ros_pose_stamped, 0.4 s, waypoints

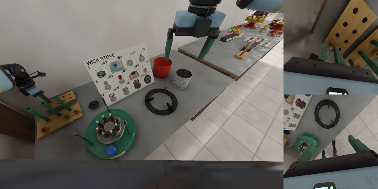R 499 -146 373, 0 0 -100, 0 -100 0, 110. L 545 617 63, 0 1 -100, -55 -84 -1, 23. Base. Camera 183 1 544, 64 0 -77, 1 -100 0
right_pose: {position: {x: 0.4995, y: -0.1464, z: 0.3728}, orientation: {x: -1.000, y: -0.001, z: 0.000, w: 0.001}}
right_gripper: {position: 0.1100}
left_pose: {position: {x: 0.5448, y: 0.6173, z: 0.0631}, orientation: {x: -0.958, y: 0.287, z: 0.001, w: 0.003}}
left_gripper: {position: 0.0230}
base: {forward: 0.0000, left: 0.0000, turn_left: 0.000}

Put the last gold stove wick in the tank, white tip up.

right_pose: {position: {x: 0.4998, y: -0.1460, z: 0.3734}, orientation: {x: -1.000, y: 0.000, z: 0.000, w: 0.000}}
left_pose: {position: {x: 0.5447, y: 0.6173, z: 0.0581}, orientation: {x: -0.958, y: 0.287, z: -0.005, w: 0.001}}
base: {forward: 0.0000, left: 0.0001, turn_left: 0.000}
